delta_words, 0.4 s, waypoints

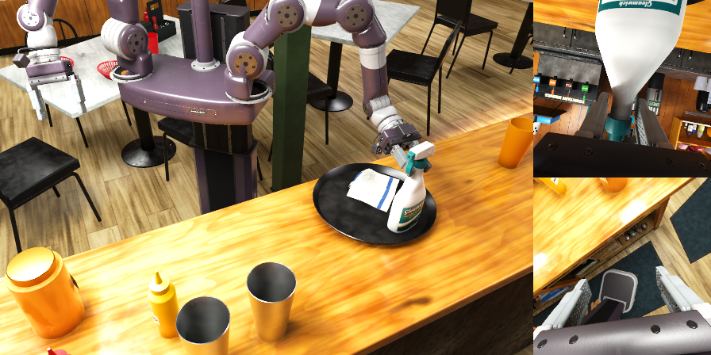R -520 539 944, 15 92 -37, -99 14 -5, 94. L 388 652 858, 35 34 -88, 93 1 37, 40. Camera 1802, 0 62 78, 100 0 0

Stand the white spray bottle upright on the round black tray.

R right 0 L left 2 down 1 tipaway 0
